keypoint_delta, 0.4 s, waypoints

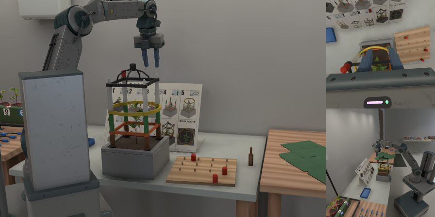R -51 221 1638, 7 98 20, 94 0 -33, 36. Base. Camera 1367, -1 24 97, 100 3 0

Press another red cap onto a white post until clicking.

R609603456485493513491493542 B500500500
